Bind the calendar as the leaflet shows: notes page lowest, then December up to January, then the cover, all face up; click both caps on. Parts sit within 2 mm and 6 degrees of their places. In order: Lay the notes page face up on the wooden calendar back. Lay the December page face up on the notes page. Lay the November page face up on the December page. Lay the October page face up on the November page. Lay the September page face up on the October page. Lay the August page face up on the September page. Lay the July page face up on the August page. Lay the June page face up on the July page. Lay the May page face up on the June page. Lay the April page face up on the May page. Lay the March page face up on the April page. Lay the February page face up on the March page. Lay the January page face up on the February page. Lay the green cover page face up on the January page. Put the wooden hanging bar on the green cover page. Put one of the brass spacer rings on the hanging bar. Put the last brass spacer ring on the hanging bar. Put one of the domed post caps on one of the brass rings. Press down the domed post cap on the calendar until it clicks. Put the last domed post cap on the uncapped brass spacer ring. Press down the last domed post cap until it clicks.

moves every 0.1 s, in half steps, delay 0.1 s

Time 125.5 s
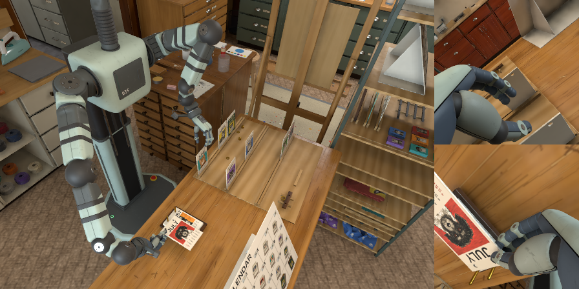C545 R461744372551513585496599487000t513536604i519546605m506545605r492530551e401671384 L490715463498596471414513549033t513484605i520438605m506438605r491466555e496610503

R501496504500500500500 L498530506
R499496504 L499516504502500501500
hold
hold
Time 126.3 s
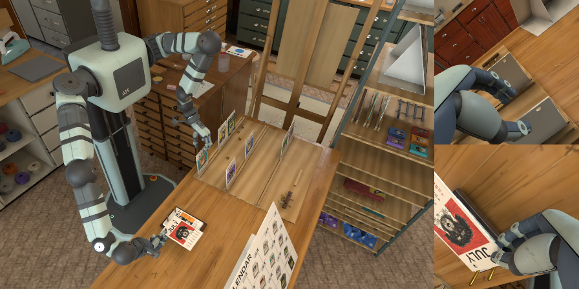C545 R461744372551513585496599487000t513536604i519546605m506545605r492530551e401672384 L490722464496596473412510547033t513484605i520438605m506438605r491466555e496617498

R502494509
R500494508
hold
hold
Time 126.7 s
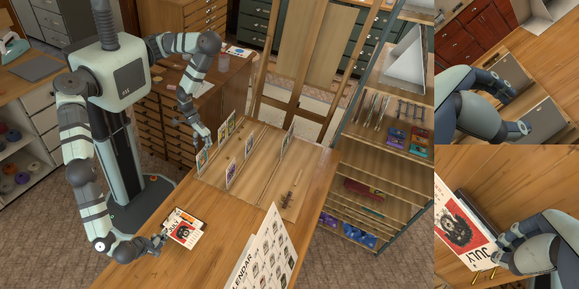C545 R461743372551513585496599487000t513536604i519546605m506545605r492530551e401671383 L490722464496596473412510547033t513484605i520438605m506438605r491466555e496617498

hold
R500494516 L499516504t500495500i500504500m500504500
R498492531499500498500e508478494 L501532504t500494500i500505500m500505500
R500488541499500496500 L501536502t500494500i500505500m500505500
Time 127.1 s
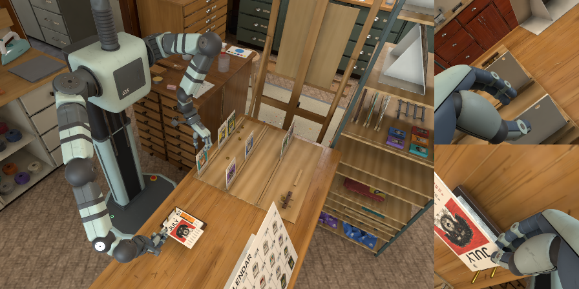C545 R461743374551513585496599487000t513536604i519546605m506545605r492530551e402670383 L490724464496596473412510547029t513481605i520440605m506440605r491466555e496618498

R499486545499500496500 L501528502t500494500i500506500m500505500
R496490547499500496500 L499516502t500495500i500506500m500505500
R492496546 Lt500494500i500506500m500505500
R492500537 Lt500494500i500506500m500506500
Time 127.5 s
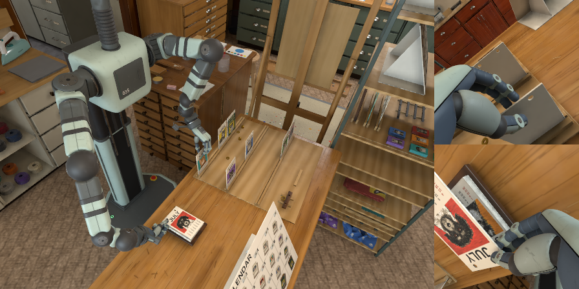C545 R461742383552512585499599486000t513536604i519546605m506545605r492530551e406660381 L490730464496596473412510547015t513474605i520447606m506446605r491466555e498623497

R496500524 Lt500494500i500506500m500506500
R496502514 Lt500494500i500506500m500506500
R498502506 Lt500494500i500506500m500506500
R499502504 Lt500495499i500505499m500506499
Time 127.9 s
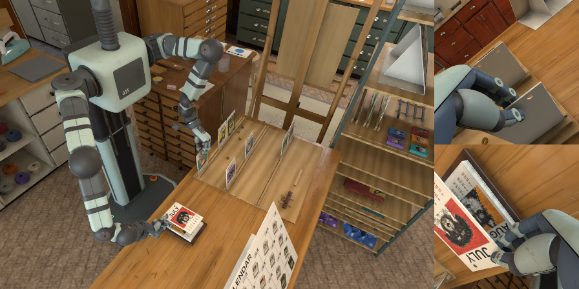C545 R460742387551512585499599486000t513536604i519546605m506545605r492530551e409656382 L490730464496596473412510547001t513468605i520454606m506453606r491466555e498624497

R499502502 Lt500493497i499504498m499503498r500500499
R499504504 Lt501487495i498505497m499504497r500500497
R499506504 Lt502482492i498507496m499506496
R499508504 Lt502484493i498507497
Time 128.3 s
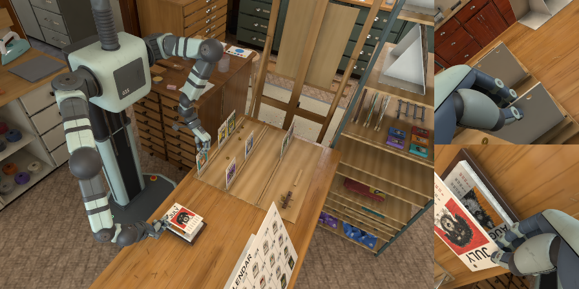C545 R460744387551512585499599486000t513536604i519546605m506545605r492530551e409658382 L490730464496596473412510547000t513466605i520455605m505455605r492466554e498623497

R499510504 Li498508497r500500498
R499510502 Lr500500498
R499512504 Lr500500498
R499512504
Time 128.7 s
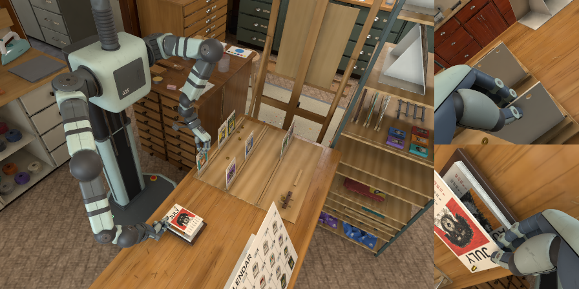C545 R460746387551512585499599487000t513536604i519546605m506545605r492530551e408661382 L490730464496596473412510547000t513465604i520456605m505455605r492466551e498623497

R499510504 Lr500500498
hold
hold
Lr500499498
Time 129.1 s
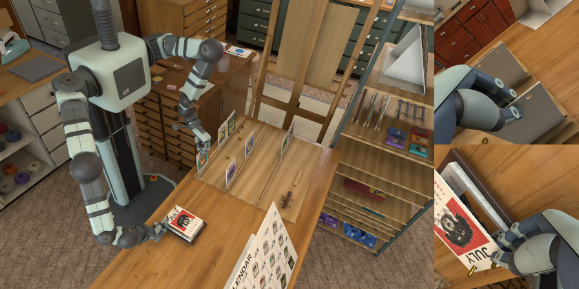C545 R460748387551512585499599486000t513536604i519546605m506545605r492530551e407664383 L490730464496596473412510547000t513465604i520456605m505455605r492466549e498624497

R499498504
Rt501513495i499493498m499494497 L499496502
Rt500505498i500498499m500498499 L497488503
Rt500499500i500500499m500501500 L495476503r500499499
R499496504i500501500 L495462503498502499500
Rm500501500 L497452503
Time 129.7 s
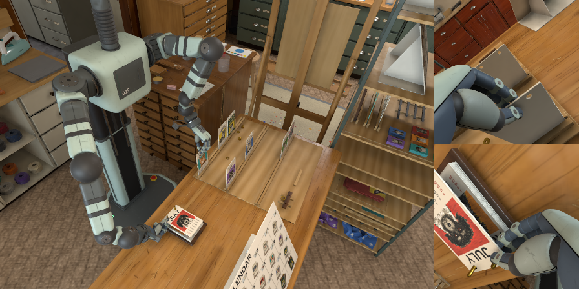C545 R460748387551512585499599486000t513534604i520547605m506545605r492530551e407664383 L490727464496596473412510547000t513465604i520456605m505455605r492465547e497621498

R499494504t500500499i500501500m500501500 L501440502495506497500
Rt500497500i499503500m500503500 L506430500493510494500
R500494500t500492500i500506500m500507500r500501502 L511424499491512494500e513442586
R499492496i500506500r500502503 L509426498489514493500
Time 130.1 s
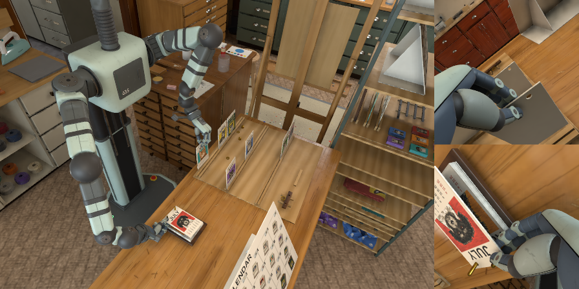C545 R460748387551512585499599487003t513533604i520549605m506548605r492530551e407663383 L491715464497595470415514551000t513465604i520456605m505455605r491464547e496610505

R499490489i500503500m500503500r500502503 L509424496489514493500
R498490485i500501500r500502503 L511424497489514493500
R496486474 L510424494489514493500
R499478473502502501500 L512428495489514493500
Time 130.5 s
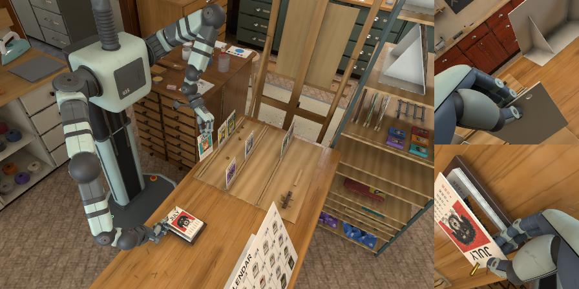C545 R460747384551512585499599486015t513526604i519554605m506553605r492533554e406664382 L493699463499593464421522557000t513465604i520456605m505455605r491464547e499601526

R515466504507510504500i500499500 L517444492487516493500
R532460544514520508500i500498500 L523466492487518493500
R545452564518524509500 L533488494486520492500
R548450568520526509500e542436507 L535502493486520490500
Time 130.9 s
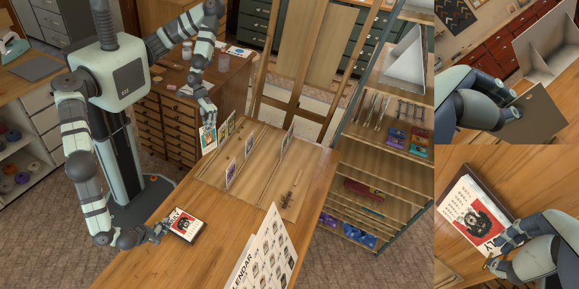C545 R464740384557509582495600493015t513526604i520553605m506553605r492533555e407658381 L497687460499590456430531564000t513465604i520456605m505455605r491464547e500603546

R548448570520526509500 L536508491484520490500
R546448570520526509500 L532508488484520490500
R544448567520526509500 L532510488484520490500
R546448568521526508500 L532510488485520488500
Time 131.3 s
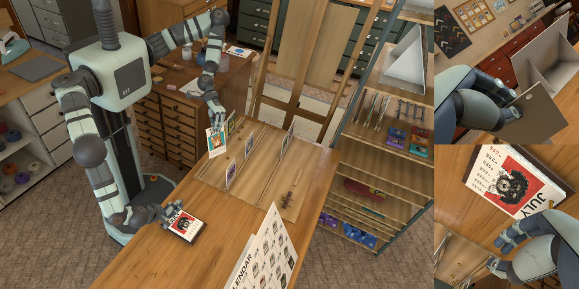C545 R475730398572502570488599509014t513526604i520552605m506553605r492533555e415644383 L505688458498584446442542569000t513465604i520456605m505455605r491464547e504618558

R548448570523526508500 L532510488485520488500
R548448568522526510500 L532510490486520490500
R548448568520526509500 L532508488486520490500
R546448570520526509500 L532508488484520490500
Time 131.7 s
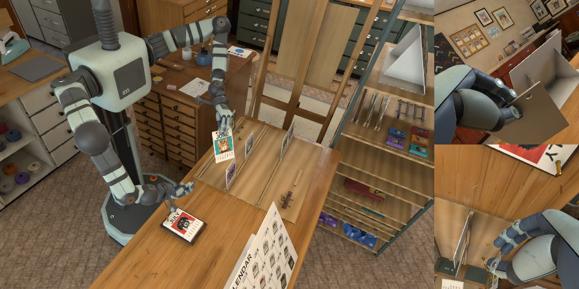C545 R485719412584497554485595527014t513526604i520552605m506553605r492533555e419634385 L512690455496578438456554572000t513465604i520456605m505455605r491464547e506626558

R546448570520526509500 L532508488484520490500
R548448570522526510500 L532510488486520490500
R548448568522528510500e527468530 L531508485486520490500
R548448568520528509500 L531508485484520492500
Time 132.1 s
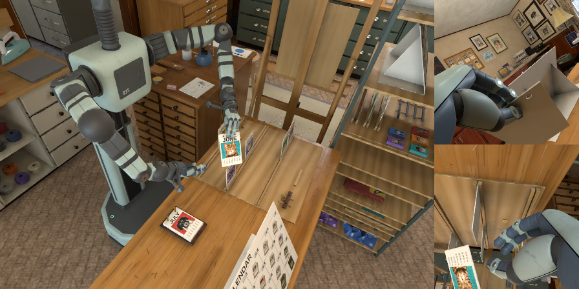C545 R496708427593496537486588545014t513526604i520552605m506553605r492533555e422626389 L519692452492572431471565571000t513465604i520456605m505455605r491464547e509632554

R548448568520526509500 L533508486484520490500
R549450566521524508500 L532510488486518490500
R547462550515518506500 L523506490487516493500
R541476531509512504500 L517504492491512494500
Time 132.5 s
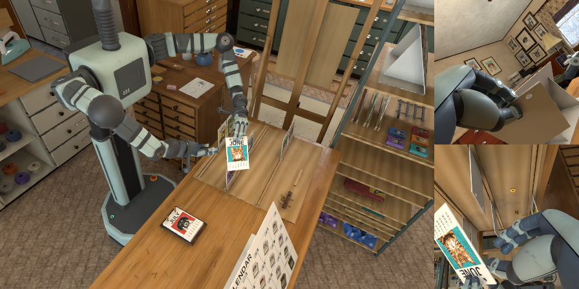C545 R507697440598499518490579560014t513526604i520552605m506553605r492533555e428620397 L527694449486565425486574566000t513465604i520456605m505455605r491464547e511640547

R525488515 L507502496495506497500t501486495i498509497
hold
R496498499
hold
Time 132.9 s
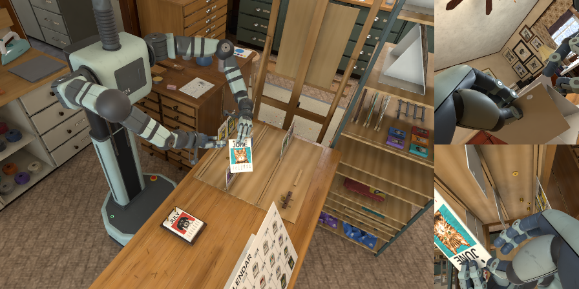C545 R514694445599500512492577564014t513526604i520552605m506553605r492533555e431619400 L529695448483562423492577563000t513465604i521456606m505455605r491464547e511645544

hold
L498498499
R497500497
R495502495 Lt502485494i497508496
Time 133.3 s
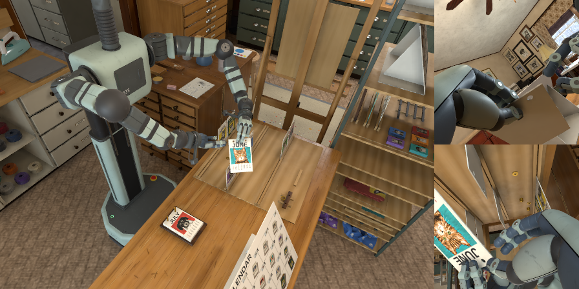C545 R513694445599500513492577564014t513526604i520552605m506553605r492533555e431619400 L529695448483562423492577563000t512466605i521457606m505455605r491464547e511645544

hold
hold
hold
hold
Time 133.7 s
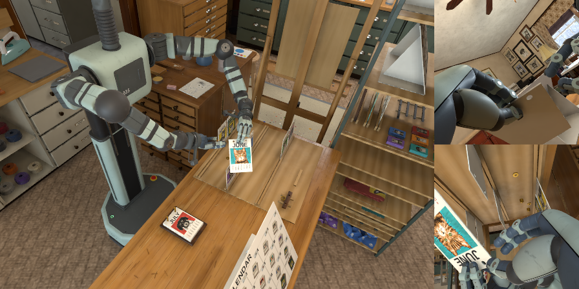C545 R513695444599500513492577564014t513526604i520552605m506553605r492533555e431619400 L529695447483562423492577563000t512465604i520456605m505455605r491464547e511645544

R504500501507504496500
R510500501514506493500
R518500501514506493500
R522500502512506495500
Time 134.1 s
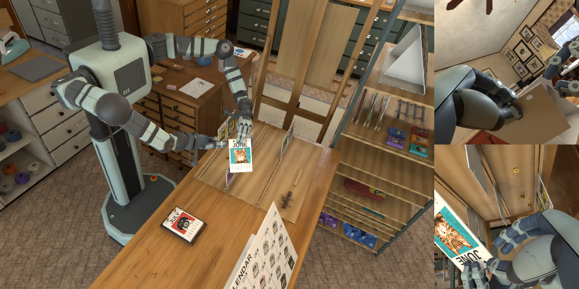C545 R514695444599498510495574567014t513526604i520552605m506553605r492533555e431622399 L529695448483562423492577563000t512465604i520456605m505455605r491464547e511645544

R520500503507504496500
R515498504
R508496502
hold
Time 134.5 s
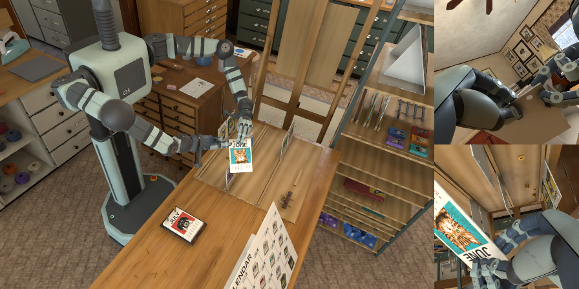C545 R519695445600494507499570572014t513526604i520552605m506553605r492533555e433626399 L529695447483562423492577563000t512465604i520456605m505455605r491464547e511645544

hold
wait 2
Rt500502500i500496500m500497500
Rt500503500i500495500m500496500
Rt500503500i500494500m500495500
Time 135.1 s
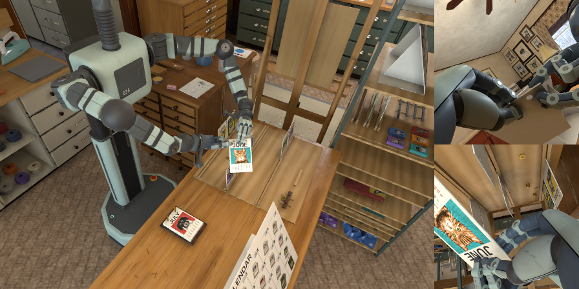C545 R520695445600494507499570572012t513527604i520550606m506551605r492533555e433626399 L529695447483562423492577563000t512465604i520456605m505455605r491464547e511645544

Rt500503500i500494499m500495500
Rt500503500i500496499m500495500
Rt500503501i500500499m500495500
Rt500503500i500501500m500497500
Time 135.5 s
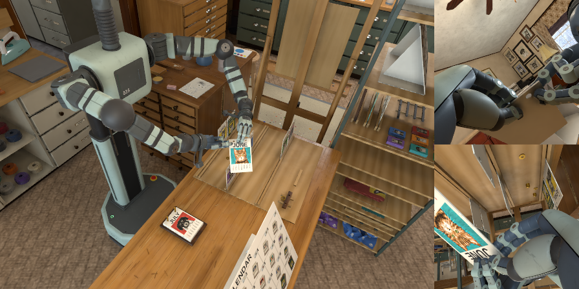C545 R520695445600494507499570572003t513530604i520545605m506546605r492533555e433626399 L529695447483562423491577563000t513465604i520455605m505456605r491464547e511645544

Rt499504500m500501499
Rt499505500i500501501
Rt500504499i500499500m499496499
Rt501509496i499495498m499491497r500501498
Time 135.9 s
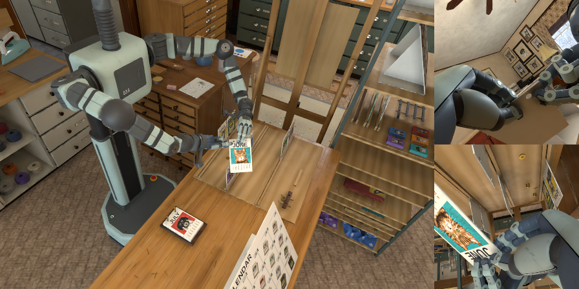C545 R520695445600494507499570572000t512534605i520547606m506547605r492533555e433626399 L529695447483562423491577563000t513465604i520456605m505456605r491464547e511645544

Rt502516492i498491496m499487494r500500497
Rt502518492
Rr500500498
Rr500500498
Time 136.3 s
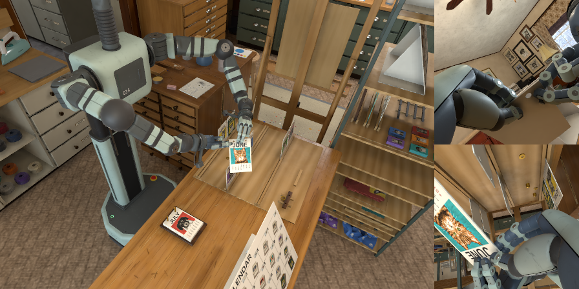C545 R520695445600494507499570572000t513534604i519544604m508544605r492534552e433626400 L529695447483562423491577563000t513465604i520455605m505456605r491464547e511645544

Rt502518492m497489494r500500498
Rr500500498
hold
Rr500501498
hold
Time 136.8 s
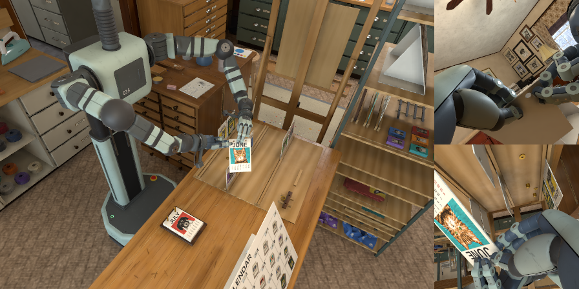C545 R520695445600494507499570572000t513534604i519545604m504543605r492534550e433626400 L529695447483562423491577563000t513465604i520455605m505456605r491464547e511645544

hold
Rm501490495r500501499
hold
hold
hold
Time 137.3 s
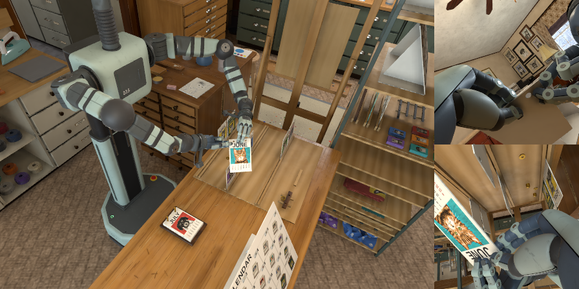C545 R520695445600494507499570572000t513534604i519545604m507544605r492535548e433626400 L529695447483562423491577563000t513465604i520455605m505456605r491464547e511645544

R496498499m497492496r500498501
hold
Rr500498501
Rr500498501
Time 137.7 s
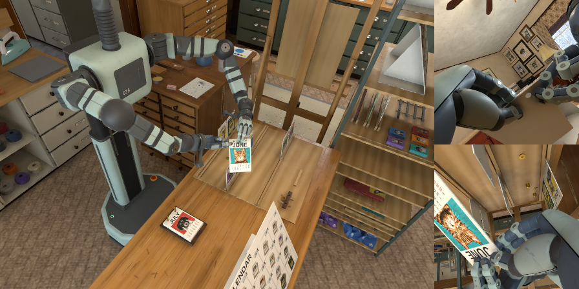C545 R520695445600494507499570572000t513535604i519545605m505544605r492534549e433626400 L529695447483562423491577563000t513465604i520455605m505456605r491464547e511645544

hold
hold
Lt501485494i498510496m500505498
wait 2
R495500497 L494500498t500493497i498505498m499503498
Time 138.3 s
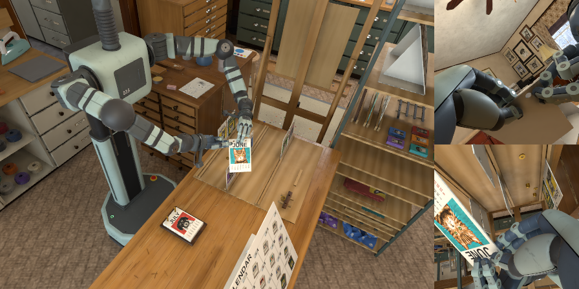C545 R520695445600494507499570572000t513535604i519545605m504544605r492532550e433626400 L529695447483562423491577563000t513465604i520455606m506455605r491464547e511645544

R491502494 L491502496t500501500i499500500m499500500
R489502493 L489504493
R490504491 L490504491t500501500i500499500m500499500
R490504491 L490502491
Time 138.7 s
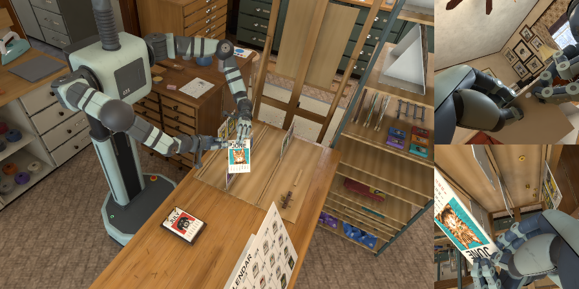C545 R519695444600494507499570572000t513535604i519545605m504544605r492532550e433626399 L528696447483562423491577563000t513466605i520454606m505454606r491464547e511645544

R490504489 L491500494t500501500i500499500m500499500
R488510484 L494492507t500505500i500495499m500495499
R482518475498498499500 L499484518504498501500t500508500i500491499m500492500r500501504
R469528459491490496500 L499484518507490504500t500511500i500488498m500490500r500502506
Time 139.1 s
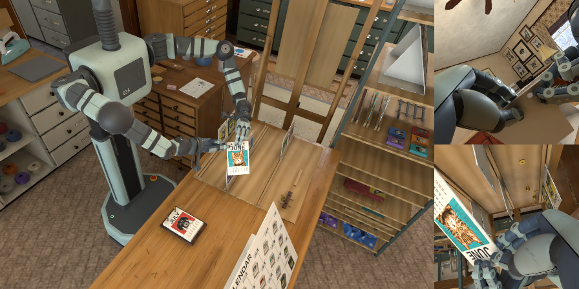C545 R517697441600494507499570572000t513535604i519545605m504544605r492532550e432627397 L527696446483562423491577563004t513468604i520451606m505452605r491464547e511645543

R455534443484480492500e479520476 L497488512513482507500t500512500i500489500m500489500r500502506
R445538432478476490500e479522476 L493494504514480510500t500509500r500501505
R444538430476474490500 L492498500516480510500i500497501
R445538434478474488500 L490500497516480510500r500500502e497478510
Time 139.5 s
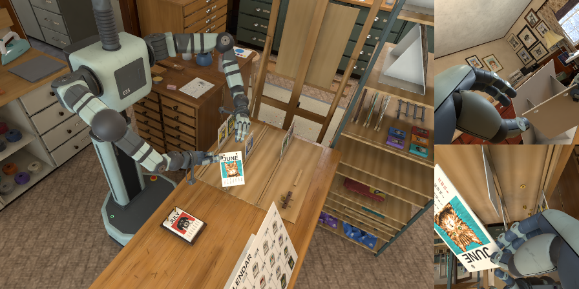C545 R509704431598491520494577563000t513535604i519545605m504544605r492532550e427631392 L528694449488567426481571568029t513481605i520439605m505440605r492466553e510638548

R445538434478474488500 L492500498516478510500
R447536434478476490500 L494500500516478510500t500501500
R447536434476476490500 L494502500516478508500
R447536434476474490500 L492502498516480508500
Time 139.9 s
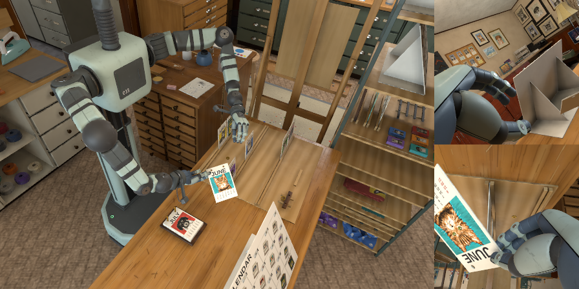C545 R498712417591489539490587548000t513535604i519545605m504544605r492532550e422636387 L527695449493574433464561571032t513483604i520438605m505438605r492466555e510632550

R447536434478474490500 L491500496516480510500
R447536432478474490500 L493500496514478510500
R447536434476474490500 L494502498514478510500
R446534436476476490500 L494508498516480510500
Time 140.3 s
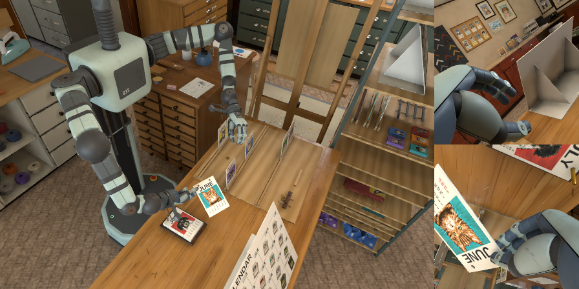C545 R487720403581491558490595530000t513535604i519545605m504544605r492532550e417643384 L526695448497581441449550571033t513483604i520438605m505438605r492466555e509627549

R446536436478476490500 L492516498516480510500
R448534437478474488500 L492524498516478510500
R450534437478474488500 L492530498516478510500
R450534439478476490500 L494530498516480510500
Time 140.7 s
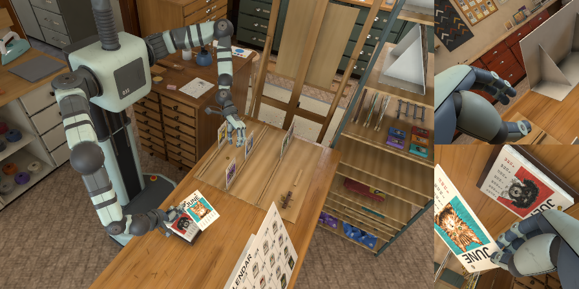C545 R475728389568496573493599512000t513535604i519545605m504544605r492532550e410654382 L525699448499587451435537567033t513483604i520438605m505438605r492466555e509623544

R450536439476476490500 L494530498516480510500
R452538440476476490500 L494530498514478510500
R454540447480480491500 L494530498514478510500
R471534470 L494532498516480510500
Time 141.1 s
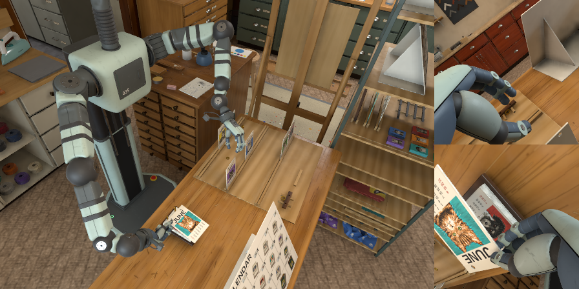C545 R465737376553505585501600494000t513535604i519545605m504544605r492532550e402671384 L524706447499592461423524559033t513483604i520438605m505438605r492466555e509621535

R490528491497496497500 L494532498516480510500
R501516504 L496538501513482507500
R500504506 L496546501509486506500
L498542501505494503500
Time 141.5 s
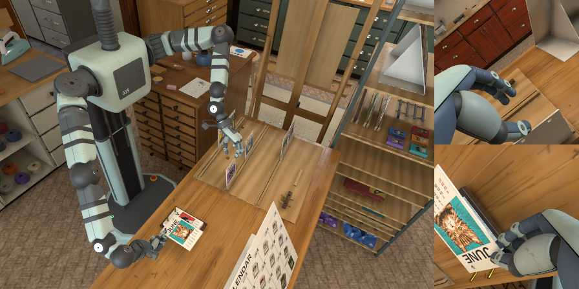C545 R461744371549507587504599489000t513535604i519545605m504544605r492532550e401679388 L522714447497595470414513549033t513483604i520438605m505438605r492466555e508622525

L499532504
L499516504500500500500
hold
hold
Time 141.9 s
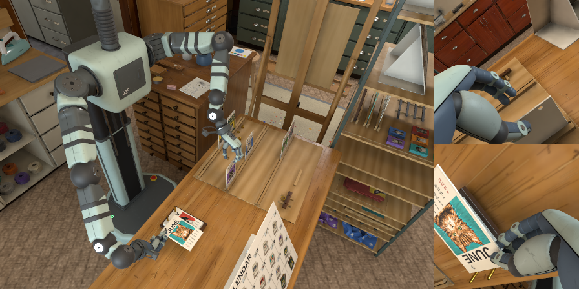C545 R461744371549508587504599489000t513535604i519545605m504544605r492532550e401678387 L522721447496596473412510547033t513483604i520438605m505438605r492466555e508626521

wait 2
R500496506
R502496509 L501500504
R500496508
hold
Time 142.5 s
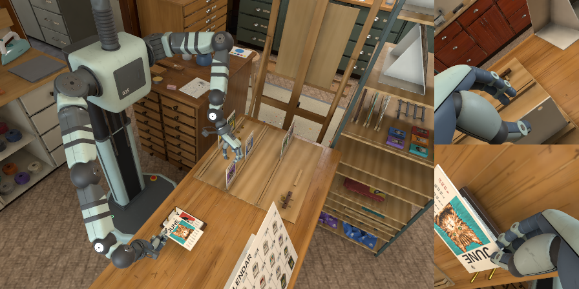C545 R461744372549508587504599489000t513535604i519545605m504544605r492532550e401678387 L522721447497596472412510547033t513483604i520438605m505438605r492466555e508626521

hold
hold
Re502490494
Re500476485
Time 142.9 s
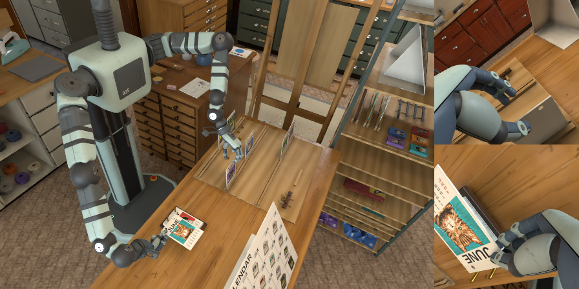C545 R461744372549508587504599489000t513535604i519545605m504544605r492532550e401678387 L522721447496596472412510547033t513483604i520438605m505438605r492466555e508626521

Re498472483
Re500474485
Re501478488 Li500501500
R499494512498500501500 L499504502t500496500i500504500m500504500
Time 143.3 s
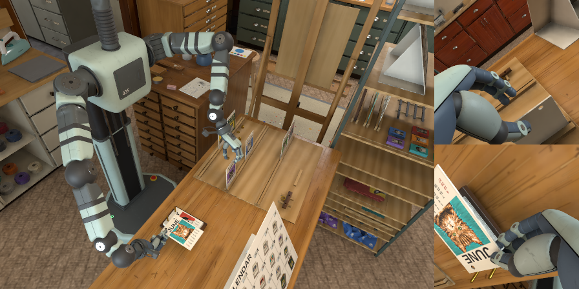C545 R461744372549508587504599489000t513535604i519545605m504544605r492532550e400672384 L522721447496596473412510547033t513483604i520438605m505438605r492466555e508626521

R498490524494498500500 L500516500t500495500i500506500m500505500
R499486535490498499500 L500526500t500495500i500506500
R500484541487500501500 L502532501t500496500i500506500m500505500
R497488545489500501500 L502530501t500496500i500506500m500505500
